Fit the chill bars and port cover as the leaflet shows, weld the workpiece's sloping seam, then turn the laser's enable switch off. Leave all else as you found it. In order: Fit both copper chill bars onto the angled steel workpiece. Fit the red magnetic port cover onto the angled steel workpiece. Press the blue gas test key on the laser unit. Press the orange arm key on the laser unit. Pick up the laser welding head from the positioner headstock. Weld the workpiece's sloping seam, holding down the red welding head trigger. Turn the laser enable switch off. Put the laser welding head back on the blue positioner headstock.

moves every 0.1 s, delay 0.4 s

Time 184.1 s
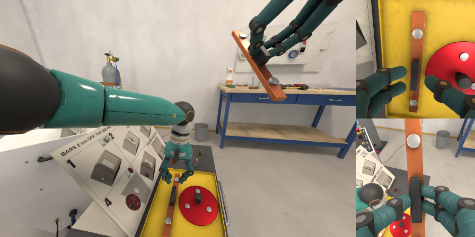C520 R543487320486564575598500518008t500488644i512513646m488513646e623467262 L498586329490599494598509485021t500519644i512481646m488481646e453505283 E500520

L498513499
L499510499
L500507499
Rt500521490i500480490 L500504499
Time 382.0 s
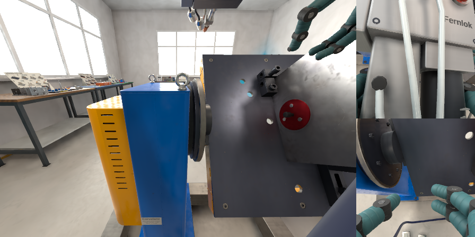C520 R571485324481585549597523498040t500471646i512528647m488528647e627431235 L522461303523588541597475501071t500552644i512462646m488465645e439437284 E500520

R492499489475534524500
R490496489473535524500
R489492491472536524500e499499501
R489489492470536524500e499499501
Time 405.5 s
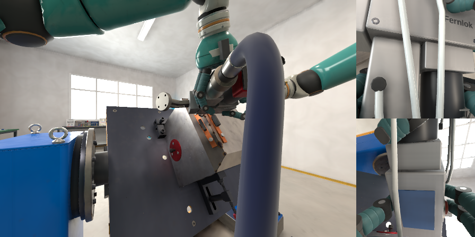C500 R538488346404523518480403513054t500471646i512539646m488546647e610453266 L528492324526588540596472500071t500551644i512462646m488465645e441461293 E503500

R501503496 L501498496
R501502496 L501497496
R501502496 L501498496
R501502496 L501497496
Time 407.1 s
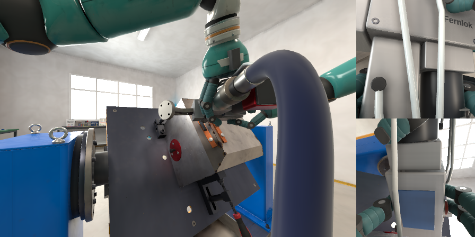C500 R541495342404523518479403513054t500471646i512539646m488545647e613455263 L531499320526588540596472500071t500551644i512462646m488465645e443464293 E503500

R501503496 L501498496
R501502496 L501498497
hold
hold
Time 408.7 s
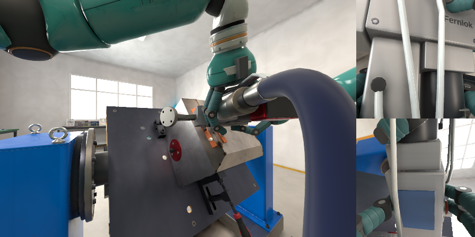C500 R542499340404523518479403513054t500471646i512539646m488545647e615457262 L533503318526588540596472500071t500551644i512461646m488465645e444466294 E503500

R501503497 L501498497
R501503496 L501498497
R501503496 L501498496
R501503496 L501498496
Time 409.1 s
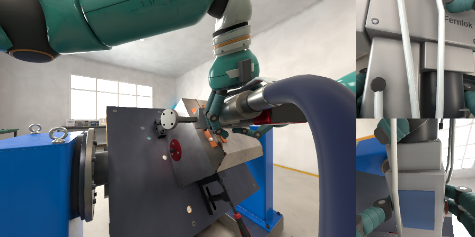C500 R543501339404523518479403513054t500471646i512539646m488546647e616457262 L533505317526588540596472500071t500551644i512461646m488465645e444467294 E503500

R501503497 L501498497
R501503497 L501498497
R501503496 L501498496
R501503496 L501498496
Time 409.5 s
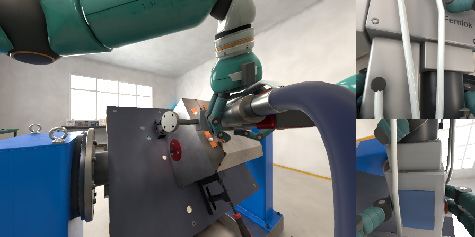C500 R544502338404523518479403513054t500471646i512539646m488545647e617458261 L534507316526588540596472500071t500551644i512461646m488465645e445467294 E503500

R501503497 L501497497
R501503497 L501497497
R501503497 L501498497
R501503497 L501498496
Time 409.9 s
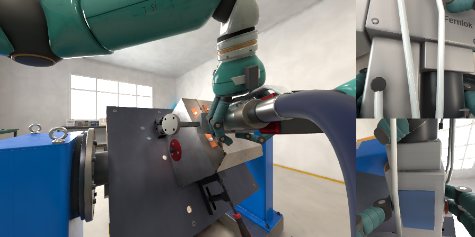C500 R544504337404523518479403513054t500471646i512539646m488545647e617459261 L534508314526588540596472500071t500551644i512461646m488465645e445468294 E503500

R501503496 L501497496
R501503496 L501497496
R501503497 L501498497
R501503497 L501498497
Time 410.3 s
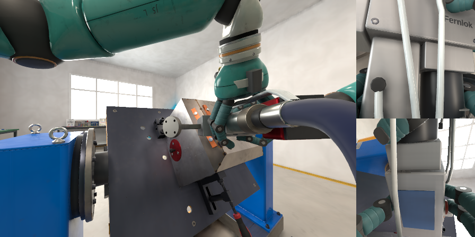C500 R545506336404523518479403513054t500471646i512539646m488546647e618460260 L535510314526588540596472500071t500551644i512461646m488465645e446469294 E503500

R501503497 L501497496
R501503497 L502497496
R501503497 L502498496
R501503497 L501498496
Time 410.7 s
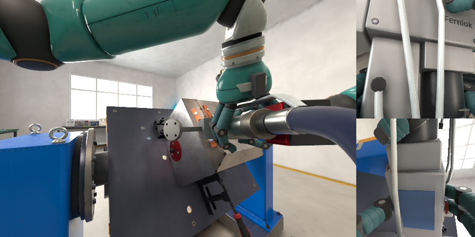C500 R545507335404523518479403513054t500471646i512539646m488546647e619460260 L536512313525588540596472500071t500551644i512461646m488465645e446470294 E503500

R501502497 L501497497
L501496497
R500500498
hold
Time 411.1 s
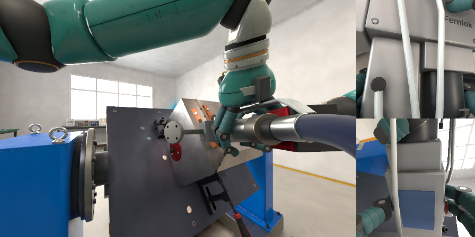C500 R546509334404523518479403513054t500471646i512539646m488546647e619461259 L536513312525588540596472500071t500551644i512461646m488465645e447470294 E503500

hold
R500500498 L500495498
R501502498 L501497497
R502503497 L502498497
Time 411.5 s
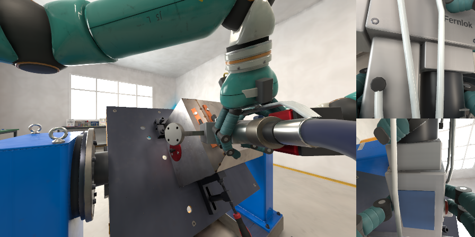C500 R546510334404523518479403513054t500471646i512539646m488545647e620461259 L537514311525588540596472500071t500551644i512461646m488465645e447471294 E503500

R502503497 L502498497
R501503497 L502498497
R501503497e499499501 L501498497
R501503497 L501498496
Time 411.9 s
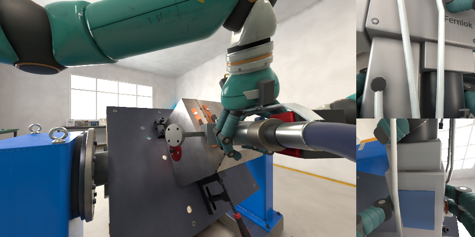C500 R547511333404523518479403513054t500471646i512539646m488546647e620462259 L537515311525588540596472500071t500551644i512461646m488465645e448471294 E503500

R501503497 L501498497
R501504497 L502498496
R501503497 L502498496
R501503497 L501497496
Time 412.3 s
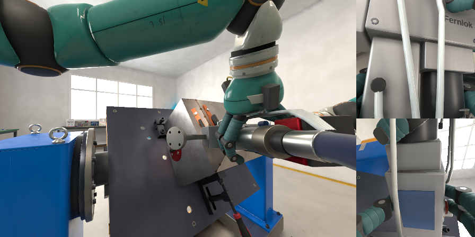C500 R548512332404523518479403513054t500471646i512539646m488546647e620462259 L538516310525588540596472500071t500551644i512461646m488465645e449472294 E503500

R501503497 L501498496
R501503497 L502498496
R502503497 L502498496
R501503497 L501497497
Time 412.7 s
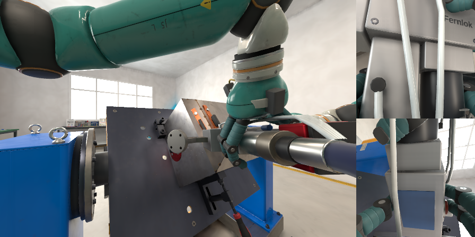C500 R548514331404523518479403513054t500471646i512539646m488546647e620462258 L539518309525588540596472500071t500551644i512461646m488465645e449473294 E503500

R501503497 L501497497
R501503497 L501498496
R501503497 L502498496
R501503497 L502498496
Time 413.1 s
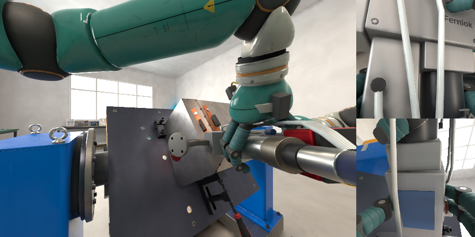C500 R549516330404523518479403513054t500471646i512539646m488546647e621463258 L539520308525588540596472500071t500551644i512461646m488465645e450474294 E503500

R501503497 L501498496
R501503497 L501498496
R501503497 L501498497
R501503497 L502498496
